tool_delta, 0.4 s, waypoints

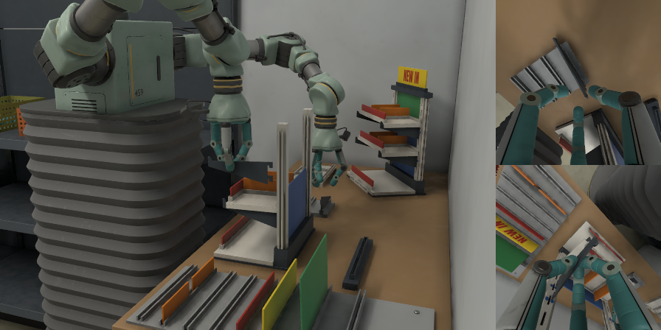R -35 272 1048, 3 100 -1, 14 1 99, 0, tips 0 -9 146, 5 4 145, -5 4 146. L 208 400 1352, 0 100 -1, 94 0 -35, 36, tips 0 26 146, 22 -13 147, -22 -13 147. Base. Camera 1260, 0 25 97, 100 0 0

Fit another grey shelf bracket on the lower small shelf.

R492499500501500499524t501524484i476485479m522480480 L500500500500500500501i500500500m500500500 B500500500
